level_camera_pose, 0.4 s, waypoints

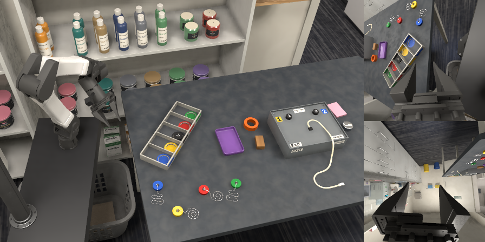R -155 1067 262, 85 52 9, -2 -14 99, 75. L -224 1113 948, 54 74 -40, -83 42 -36, 43. Camera 1254, 2 76 65, 100 -3 0
R461767316585552509498486599075 L444778487554574460417542464043

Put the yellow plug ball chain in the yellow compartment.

L454783474534586462410541513036
